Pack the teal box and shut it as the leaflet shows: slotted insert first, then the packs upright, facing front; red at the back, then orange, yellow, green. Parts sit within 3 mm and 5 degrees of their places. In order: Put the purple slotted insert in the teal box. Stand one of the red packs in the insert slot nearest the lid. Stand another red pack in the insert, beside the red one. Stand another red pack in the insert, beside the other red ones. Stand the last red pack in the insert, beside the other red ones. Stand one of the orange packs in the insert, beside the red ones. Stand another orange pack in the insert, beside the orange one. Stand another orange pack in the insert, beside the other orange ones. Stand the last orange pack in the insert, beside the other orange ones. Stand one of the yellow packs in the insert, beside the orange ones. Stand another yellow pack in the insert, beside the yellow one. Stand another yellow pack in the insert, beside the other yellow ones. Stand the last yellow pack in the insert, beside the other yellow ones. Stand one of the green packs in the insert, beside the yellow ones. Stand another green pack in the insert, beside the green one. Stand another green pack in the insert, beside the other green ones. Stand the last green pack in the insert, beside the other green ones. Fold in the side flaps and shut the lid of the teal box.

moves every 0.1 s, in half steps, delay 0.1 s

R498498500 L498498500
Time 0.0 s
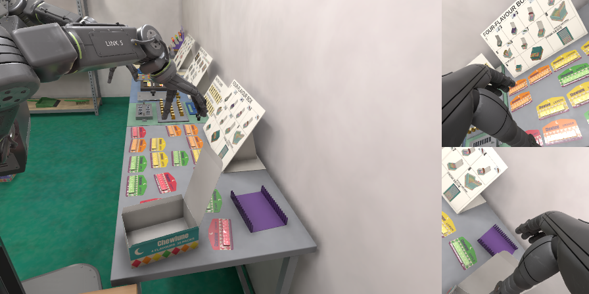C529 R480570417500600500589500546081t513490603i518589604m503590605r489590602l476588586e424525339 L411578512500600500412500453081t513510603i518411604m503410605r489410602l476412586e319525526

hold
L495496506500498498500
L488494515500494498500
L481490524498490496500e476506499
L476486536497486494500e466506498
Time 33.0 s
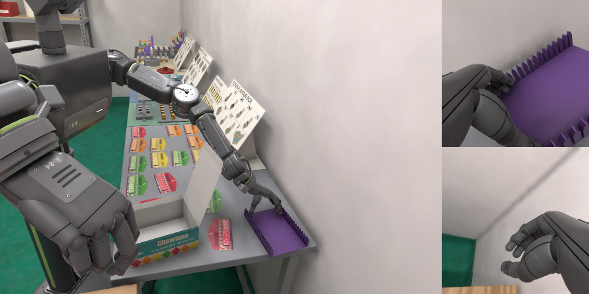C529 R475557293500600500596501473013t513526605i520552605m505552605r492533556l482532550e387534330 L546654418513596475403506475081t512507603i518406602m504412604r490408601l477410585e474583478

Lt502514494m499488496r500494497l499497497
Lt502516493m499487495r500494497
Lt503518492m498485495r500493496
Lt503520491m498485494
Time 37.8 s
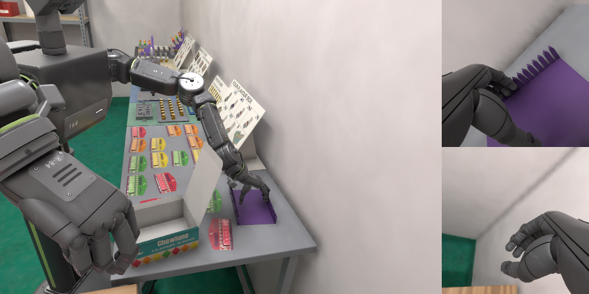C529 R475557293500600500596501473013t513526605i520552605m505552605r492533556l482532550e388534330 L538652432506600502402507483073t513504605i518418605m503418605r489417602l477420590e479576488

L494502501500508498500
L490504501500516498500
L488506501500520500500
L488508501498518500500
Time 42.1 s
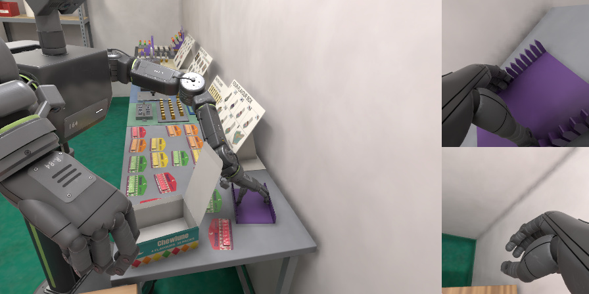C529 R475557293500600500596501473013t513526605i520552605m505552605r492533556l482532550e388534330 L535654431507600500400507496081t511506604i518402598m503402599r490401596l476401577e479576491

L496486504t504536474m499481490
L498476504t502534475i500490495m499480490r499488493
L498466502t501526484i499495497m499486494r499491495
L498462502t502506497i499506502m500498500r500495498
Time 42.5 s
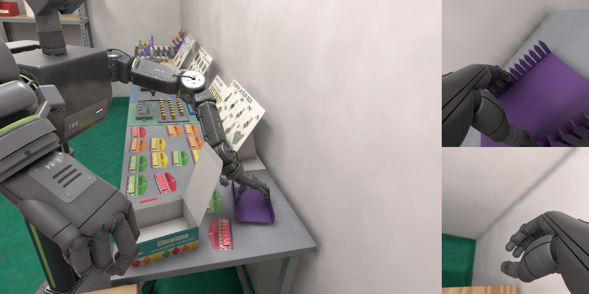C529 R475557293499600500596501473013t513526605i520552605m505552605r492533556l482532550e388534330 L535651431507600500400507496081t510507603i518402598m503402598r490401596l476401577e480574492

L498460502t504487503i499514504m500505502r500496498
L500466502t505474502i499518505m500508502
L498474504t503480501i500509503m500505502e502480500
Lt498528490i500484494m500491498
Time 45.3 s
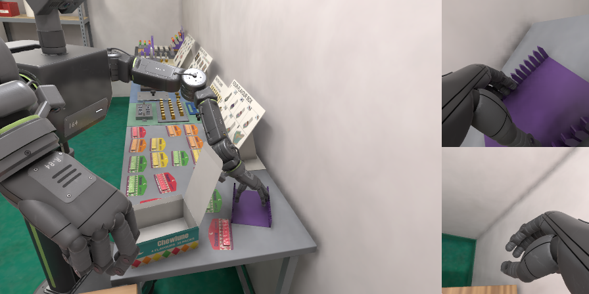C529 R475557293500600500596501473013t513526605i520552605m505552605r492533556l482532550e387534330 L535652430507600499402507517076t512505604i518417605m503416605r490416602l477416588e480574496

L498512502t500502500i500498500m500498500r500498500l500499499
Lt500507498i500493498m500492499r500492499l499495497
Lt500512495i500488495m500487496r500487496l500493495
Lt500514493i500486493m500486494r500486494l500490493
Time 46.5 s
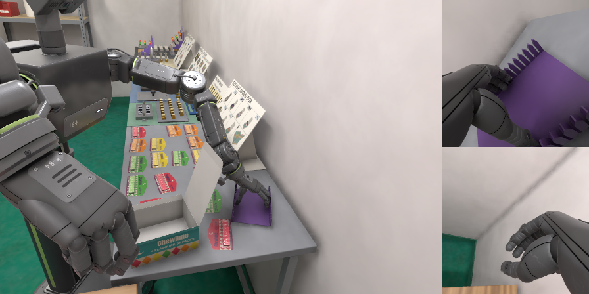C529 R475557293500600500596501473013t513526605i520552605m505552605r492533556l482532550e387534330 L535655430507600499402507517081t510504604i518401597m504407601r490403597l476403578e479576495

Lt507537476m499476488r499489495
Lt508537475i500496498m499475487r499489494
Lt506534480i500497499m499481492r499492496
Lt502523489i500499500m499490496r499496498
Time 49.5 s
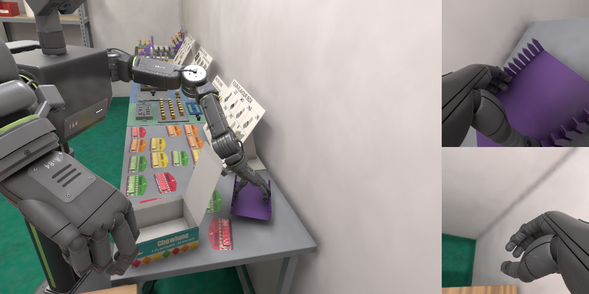C529 R475557293500600500596501473013t513526605i520552605m505552605r492533556l482532550e388534330 L534647430498600500402498517081t511505603i517402599m504410602r490403598l476402578e480570496

hold
hold
hold
R496510514 L497482506
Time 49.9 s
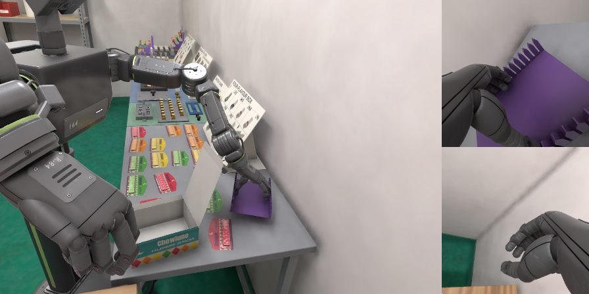C529 R475557293500600500596501473013t513526605i520552605m505552605r492533556l482532550e388534330 L534645430498600500402498517081t511505603i517402599m504410602r490403598l476402578e481569497

R495524526500498500500e485524488 L497462512e503472508
R491546543500488500500e472536483 L492430519
R488564557500476500500 L487406525
R487576565500460500500 L482388530500506500500
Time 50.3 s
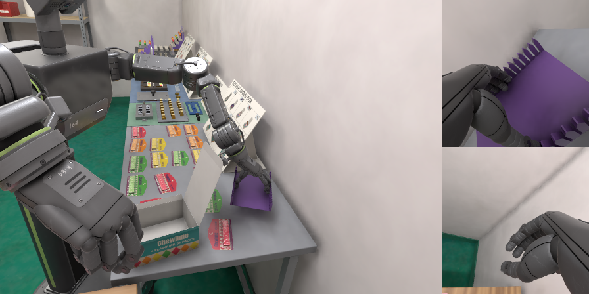C529 R474563298499600500597501477013t513526605i520552605m505552605r492533556l482532550e385537328 L533637432499600500402499517081t511505603i517402599m504410602r490403598l476402578e481565499

R486578569500448500500 L476380534500514500500
R486576567502442500500 L472378535500522500500e486430567
R487572565502438500500 L466380532500528502500
R487572561502438500500 L458382531500532502500
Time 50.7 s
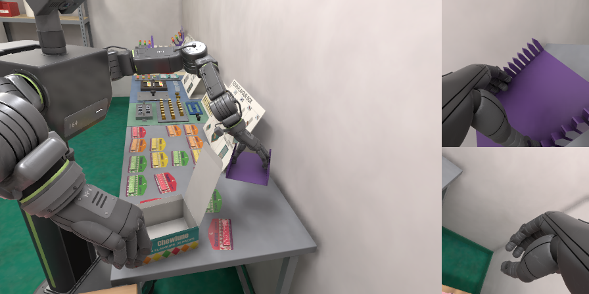C529 R472577310499600499600501508013t513526605i520552605m505552605r492533556l482532550e379545325 L529616437500600500404500526081t511505603i517402599m504410602r490403598l476402578e480553511

R489572561502438498500 L450384529500534500500
R489572561502438498500e510516497 L441390527500534500500e471450561
R489574563502438500500e514512500 L429398524500536500500
R487574563502442500500e516510500 L413408518500538502500
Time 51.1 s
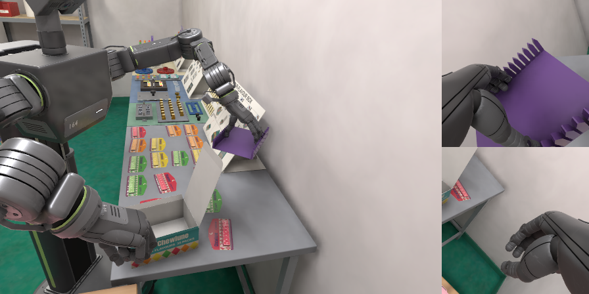C529 R470591320500600500589500545013t513526605i520552605m505552605r492533556l482532550e378550324 L520596442500600500411500545081t511505603i517402599m504410602r490403598l476402578e475543523

R487572561502450500500 L402422511500538502500
R490558551500466500500 L389440504500536502500
R494542540500480500500 L382456497500536500500
R495522524 L377474488500534500500
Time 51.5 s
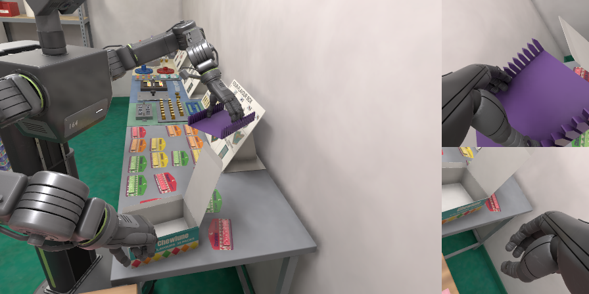C529 R468603330500600500573500568013t513526605i520552605m505552605r492533556l482532550e380553324 L502583443500600500423500564081t511505603i517402599m504409602r490403598l476402578e469537532

L375488480500532500500e492482503
L376504472500530502500e500482486
L377518464500528502500e507484471
L384532455500526502500e516488451
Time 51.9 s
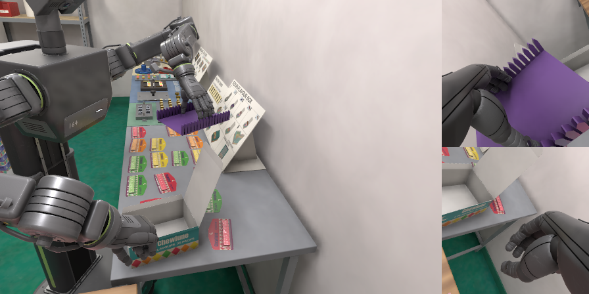C529 R468605332499600500572500570013t513526605i520552605m505552605r492533556l482532550e380553324 L478582438501600500439501579081t511505603i517402599m504409602r490403598l476402578e468533533

L391542445500524502500
L405554437500520502500
L418562428498518500500
L439572421498516500500
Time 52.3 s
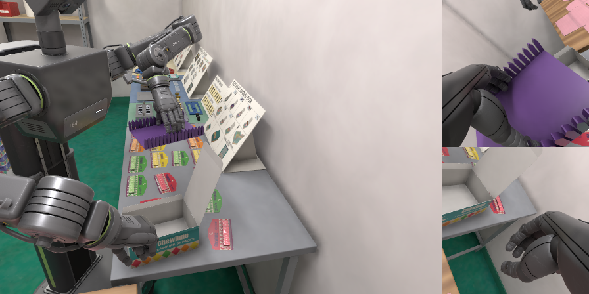C529 R468605332499600500572500570013t513526605i520552605m505552605r492533556l482532550e381553324 L462589429501600500449500586081t511505603i517402599m504409602r490403598l476402578e471532523

L458578413498514500500
L478582409498512500500e525548388
L492586409498510500500e518556395
L506586410496508500500e511562405
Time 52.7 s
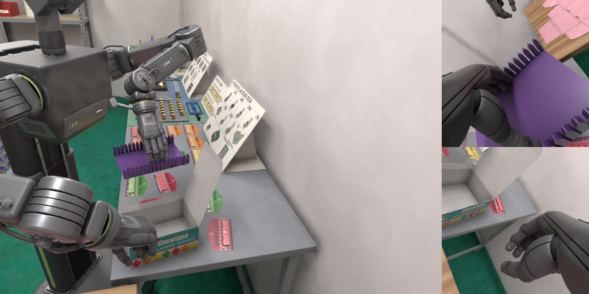C529 R468605332499600500572500570013t513526605i520552605m505552605r492533556l482532550e380553324 L456605410501600500457501590081t511505603i517402599m504409602r490403598l476402578e477540497

L518586411498508500500
L528582417
L535578425496504500500
L536564448496502498500
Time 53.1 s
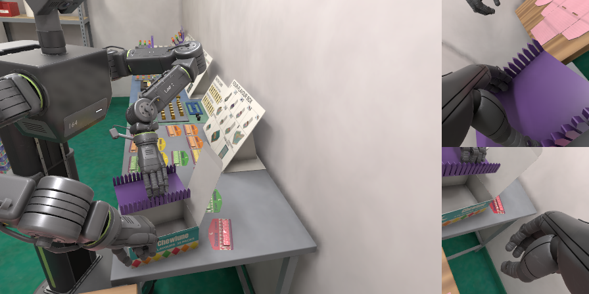C529 R468605332499600500572500570013t513526605i520552605m505552605r492533556l482532550e380553324 L460621395500600500460500592081t511505603i517402599m504409602r490403598l476402578e478551483

L532546469
L519526488
R498498504
hold
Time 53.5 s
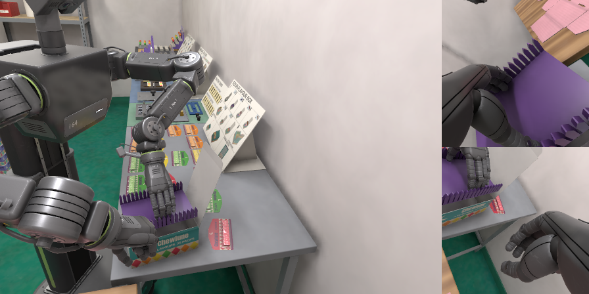C529 R468605332499600500572500570013t513526605i520552605m505552605r492533556l482532550e380553324 L464627390501600499461502592081t511505603i517402599m504409602r490403598l476402578e478556480

hold
L498508504502502504500
L495518506503502506500e499506494
L495528506505502509500e499510494
L495530506505502509500e499512494
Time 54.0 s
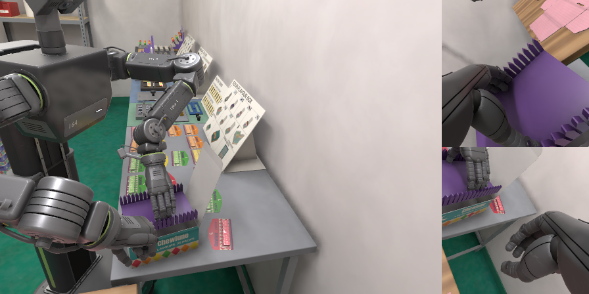C529 R468605332499600500572500569013t513526605i520552605m505552605r492533556l482532550e380553324 L464628391500600500461500592081t511505603i517402599m504409602r490403598l476402578e478557480

L495528506e499514494
L495522506
L499514506
L503506506
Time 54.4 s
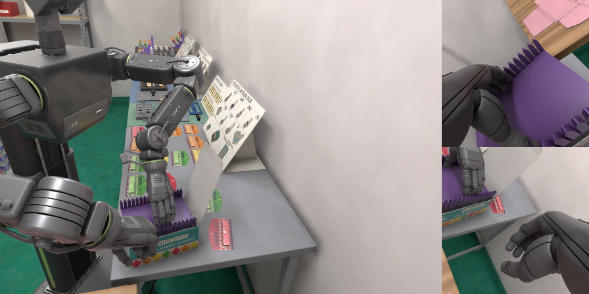C529 R468605332499600500572500570013t513526605i520552605m505552605r492533556l482532550e380553324 L463634391496600502462496593081t511505603i517402599m504409602r490403598l476402578e478560479

L506502505
L504502504
L502502502502500496500
L500502500503500494500
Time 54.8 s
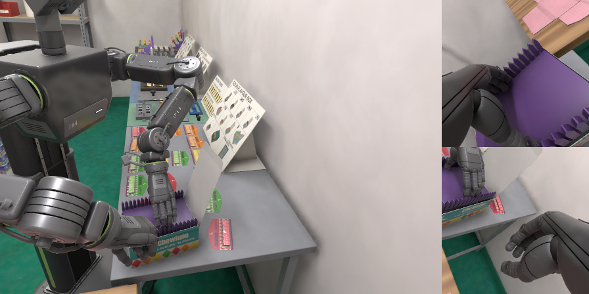C529 R468605332499600500572500570013t513526605i520552605m505552605r492533556l482532550e380553324 L464635392496600502462496593081t511505603i517402599m504409602r490403598l476402578e478560479

L500502496
L500502496
L500504498498500498500
L500506500496500498500
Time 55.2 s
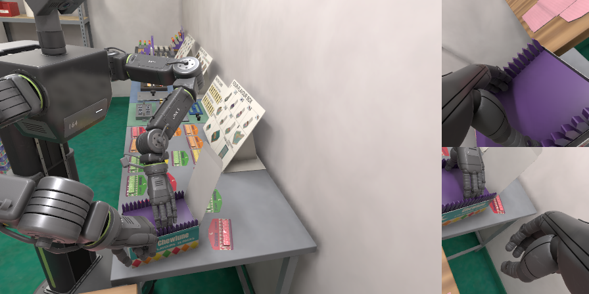C529 R468605332499600500572500570013t513526605i520552605m505552605r492533556l482532550e380553324 L465636391498600503462496593081t511505603i517402599m504409602r490403598l476402578e477560478

L498508502494500497500
L498510504492500497500
L498512504494500497500
L498514504496500498500
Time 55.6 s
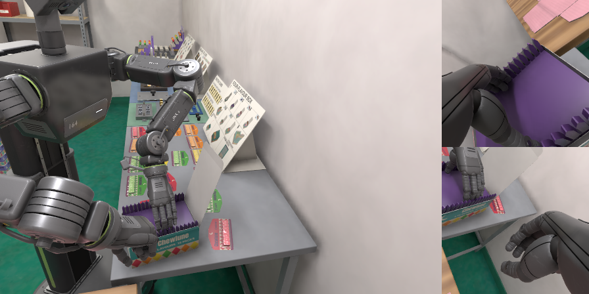C529 R468605332499600500572500570013t513526605i520552605m505552605r492533556l482532550e380553324 L465638391500600500462500593081t511505603i517402599m504409602r490403598l476402578e478563479

hold
L500504502
hold
hold
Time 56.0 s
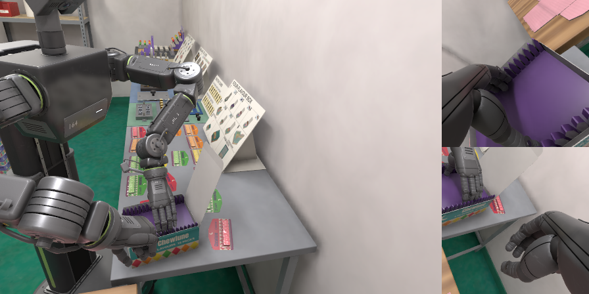C529 R468605332499600500572500570013t513526605i520552605m505552605r492533556l482532550e380553324 L465639391501600499462501593081t511505603i517402599m504409602r490403598l476402578e478565479

hold
L498514504
L498530504
L500542504
L500546502
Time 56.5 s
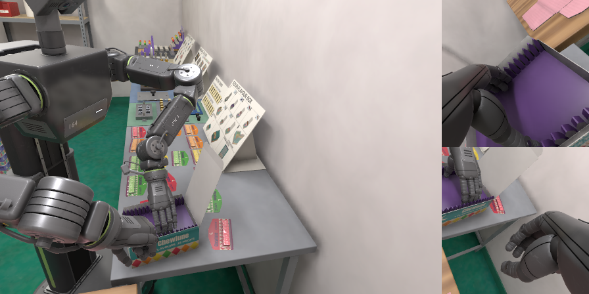C529 R468605332499600500572500570013t513526605i520552605m505552605r492533556l482532550e380553324 L465642391501600499462501593081t511505603i517402599m504409602r490403598l476402578e477567479

L500546502e494534495
L500542504e494530495
L500534504e495522493
L500528504
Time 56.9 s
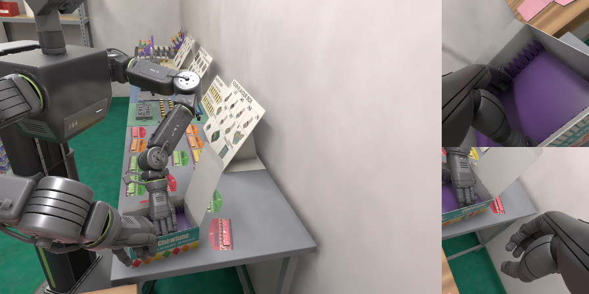C529 R468605332499600500572500570013t513526605i520552605m505552605r492533556l482532550e380553324 L465651391500600499462501593081t511505603i517402599m504409602r490403598l476402578e476574478

L498518502
L498512502
hold
hold
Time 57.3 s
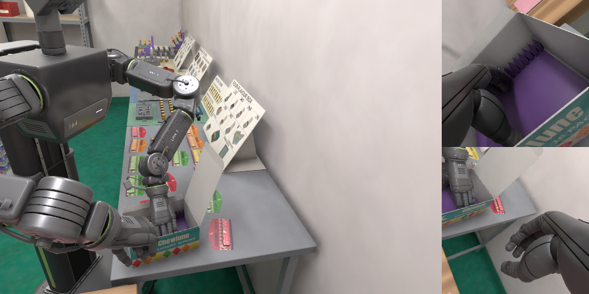C529 R468605332499600500572500570013t513526605i520552605m505552605r492533556l482532550e380553324 L465654391501600499462501593081t511505603i517402599m504409602r490403598l476402578e476576477

hold
Lt501509498i500507504m500504503r500513504l500509507
Lt501490502i500519508m500509504r500514505l500515511
Lt502470501i500528509m500513503r500512504
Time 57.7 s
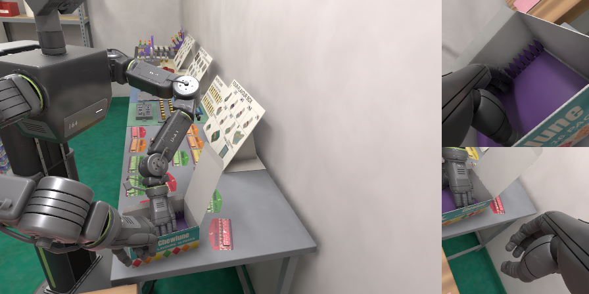C529 R468605332499600500572500570013t513526605i520552605m505552605r492533556l482532550e380553324 L465655391501600499462501593081t512506603i517409603m504413604r490413601l476410584e476576478

Lt502455496i499530505m500515501
L500500504t503460494i499524501m500513500r500504500l500504502
L500502502t503472492i500518496m500511499
Lt499534503i501484497m499493500
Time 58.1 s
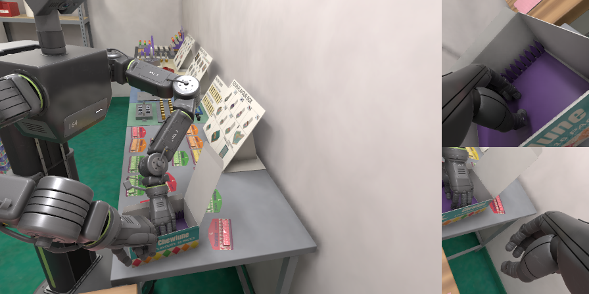C529 R468605332500600500572500570013t513526605i520552605m505552605r492533556l482532550e380553324 L465654391501600499462501593017t514463601i517437608m504429605r490419602l476418589e476576478

Li501475496
Li501471496
Lt499520498i500491498m500497500
Lt499511498i500502501
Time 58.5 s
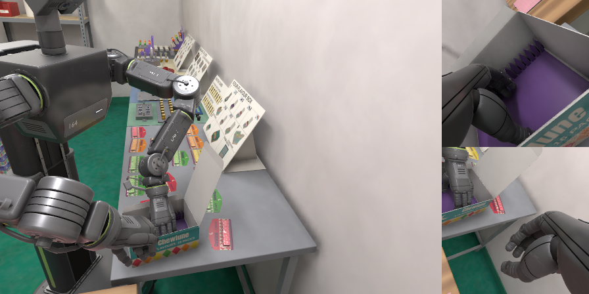C529 R468605332499600500572500570013t513526605i520552605m505552605r492533556l482532550e380553324 L465655391501600499462501593067t513497605i518415603m503421605r490420602l476419589e476576478

Lt499507498i500506502
Lt500501500
Lt500497501
L500498502498500500500t500496501m500499500
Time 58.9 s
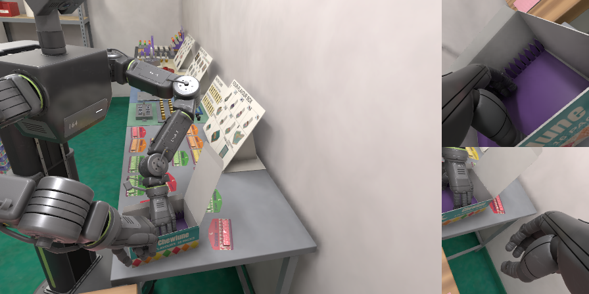C529 R468605332499600500572500570013t513526605i520552605m505552605r492533556l482532550e380553324 L465655391501600499462501593071t512504604i518420605m503421605r490420602l476419589e476576478

hold
L502498502
L502498502
L504498500
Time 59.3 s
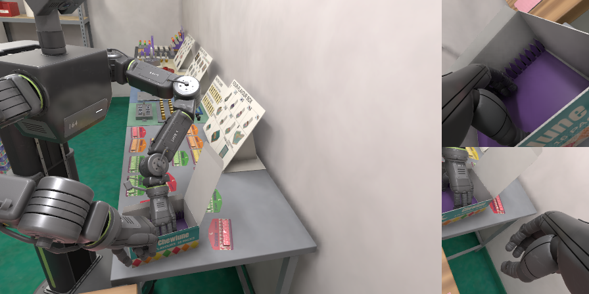C529 R468605332499600500572500570013t513526605i520552605m505552605r492533556l482532550e380553324 L466655391501600498462502593069t512501605i518420605m503420605r490420602l476419589e476576478

L504498500
hold
L502498500
L502492500
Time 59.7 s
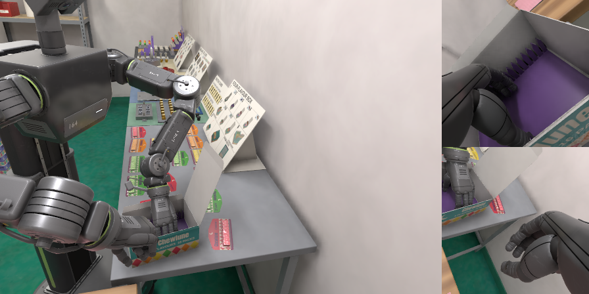C529 R468605332499600500572500570013t513526605i520552605m505552605r492533556l482532550e380553324 L466655391501600498462502593069t512501605i518420605m503420605r490420602l476419589e476576478

L500480500
L500464502
L498442504
L498422504e508438503
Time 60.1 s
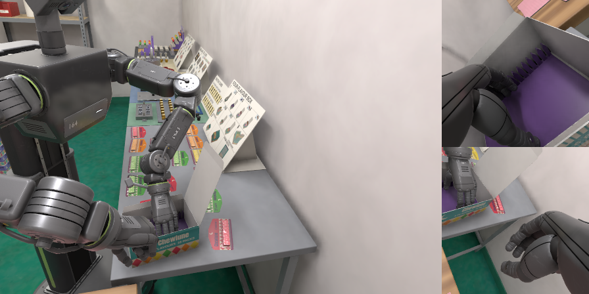C529 R468605332499600500572500570013t513526605i520552605m505552605r492533556l482532550e380553324 L467651390501600498462502593068t512501605i518420605m503420605r490420602l476419589e476574478

L498404502
L498396502
L498392502
L498398504
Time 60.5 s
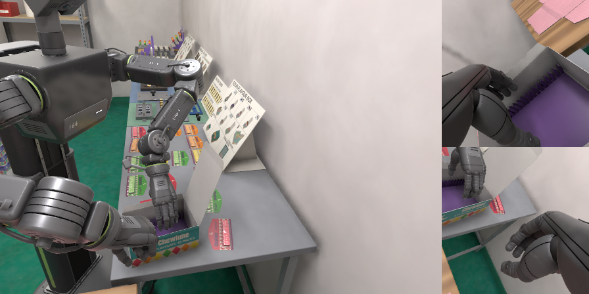C529 R468605332499600500572500570013t513526605i520552605m505552605r492533556l482532550e380554324 L467634390501600498462502593068t512501605i518420605m503420605r490420602l476419589e478562480

L500418504e497440510
L498442504
L500468502
hold
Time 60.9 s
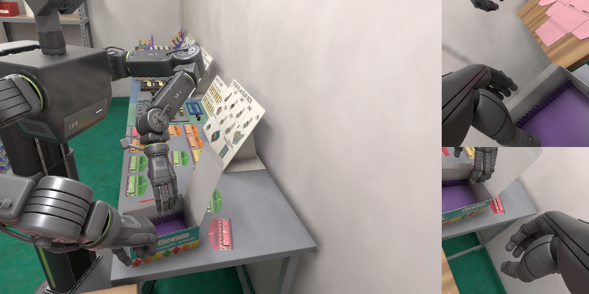C529 R468605332499600500572500570013t513526605i520552605m505552605r492533556l482532550e380553324 L467620391501600498462502593068t512501605i518420605m503420605r490420602l476419589e478551482

hold
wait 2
Lt500501500i499498501m500507499r500503500
Lt500505500i497495500m500523491r500517497l501511503
Lt500508499i496493499m501538474r500538482l504533499
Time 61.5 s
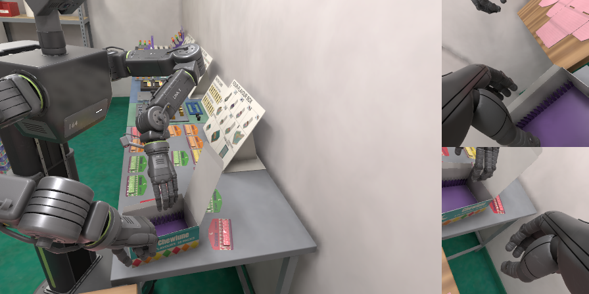C529 R468605332499600500572500570013t513526605i520552605m505552605r492533556l482532550e380553324 L467619391501600498462502593068t512502605i517418606m503425605r490422602l476419589e477550482

Lt500507498i496494498m502533463r502541462l506547480
Lm501518468r503525460l504534462
Lt500503499r502508476l502514466
Lr500501493l500501481
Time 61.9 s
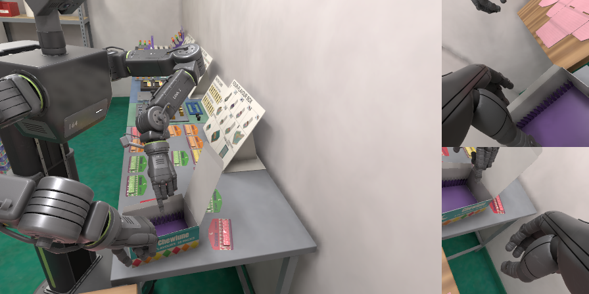C529 R468605332499600500572500570013t513526605i520552605m505552605r492533556l482532550e380553324 L467619391501600498462502593059t512509603i513412604m505462569r492466567l482467570e477550482

Lr500500496l501500494
Ll500499497
Ll500499498
hold
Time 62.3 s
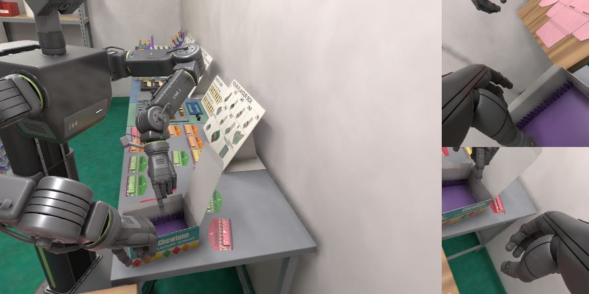C529 R468605332499600500572500570013t513526605i520552605m505552605r492533556l482532550e380553324 L467619391501600498462502593061t512511603i513411604m505463563r492466557l482468551e477550482

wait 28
L490504513t500495501i500503501
L483512528t501490500i500511498
L470522555500504500500t500487495i500517489
L459532576500510500500t500486489i500514487
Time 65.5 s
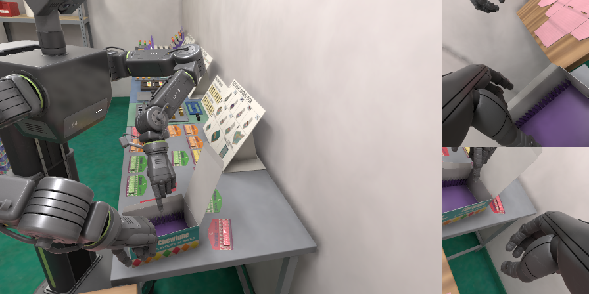C529 R468605332499600500572500570013t513526605i520552605m505552605r492533556l482532550e380553324 L465620392501600498462502593054t512506604i513416604m505463563r492466556l482467550e478551483

L449536595502518500500t500489488i500510490
L444540606502522500500t501489492i501510497e510518570
L441548608502526500500t501490496i501503499
L442556600504528502500i501505500
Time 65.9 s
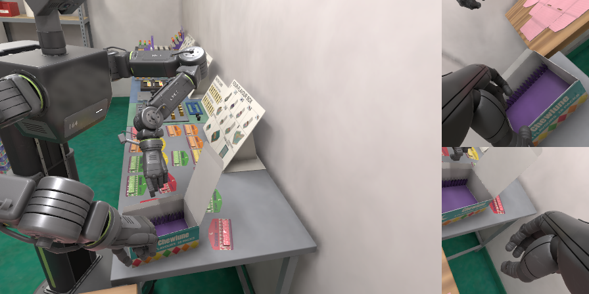C529 R468605332499600500572500570013t513526605i520552605m505552605r492533556l482532550e380553324 L457626407501600498471502596028t513490592i513434592m505463563r492466556l482467550e480554494

L455574573504526502500t500500499i501504499m501500499r500500499
L473588543504522502500i500502500m501500500
L488580519502514500500t500499500i500501500
L495558506t500497500e498542496
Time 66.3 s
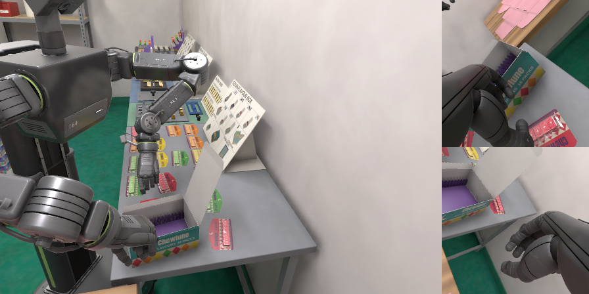C529 R468605332500600500572500569013t513526605i520552605m505552605r492533556l482532550e380554324 L449639421500600500486500599021t514485590i514439591m505463562r492466555l482467550e481563504

L498532504500502500500t500499500e498522496
Lt500498499i500504499m500500499l500500499e499506494
Lt501499500i500499500m499500500l501500500
Lt500499500i500499500
